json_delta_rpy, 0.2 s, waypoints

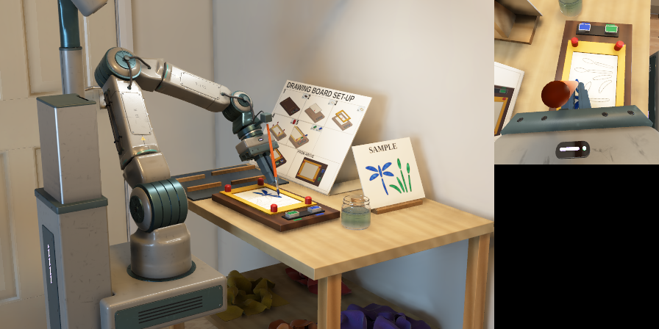R 439 90 71, 15 -57 -81, -97 -25 -1, 6. Base. Camera -645 -1563 631, 50 83 -25, 85 -52 -1

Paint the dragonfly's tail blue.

{"arm": {"position": {"x": -5.7, "y": 12.6, "z": -2.1}, "rotation": {"roll": 0.2, "pitch": -0.1, "yaw": 0.1}, "grip": 0.00}, "base": {"forward": 0.0, "left": 0.1, "turn_left": 0.0}}
